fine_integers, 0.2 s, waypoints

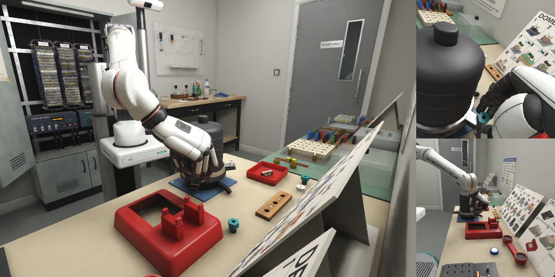R 660 -34 88, -20 19 -96, 70 72 -1, 18, tips 21 48 176, 33 86 178, 8 87 178, -14 57 90, -30 57 80. Base. Camera 1123 -361 361, -74 61 -29, 63 77 1
66010,-3392,8751,-10847,-26633,-1445,1754,2056,4767,17643,3333,8591,17791,845,8712,17788,-1427,5696,8984,-2998,5652,8038,0,0,0

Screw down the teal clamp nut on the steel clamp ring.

65961,-3373,8851,-16073,-24242,-2074,350,2227,6182,17223,3206,7885,17560,820,7990,17517,-1427,5745,8575,-2931,5693,7890,-3,-33,0
